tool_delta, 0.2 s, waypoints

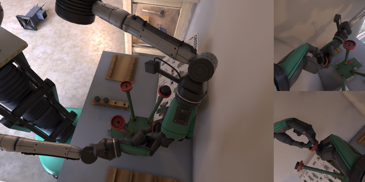R 79 537 173, 65 -5 76, 75 20 -63, 0, tips 16 46 122, 23 52 125, 5 46 121, -10 43 56, -22 42 51. L 80 486 153, -11 98 15, 24 -12 96, 20, tips 13 -30 124, 25 -65 126, 5 -64 125, -10 -43 57, -22 -41 51. Base. Camera 883, 2 87 49, 100 -2 0

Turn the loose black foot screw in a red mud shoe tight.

R499503492499501500501t505535477i494477488m499490494r500500500l500500500 L501499501499500499486t506467485i496522492m500518491r500500500l500499500 B500500500
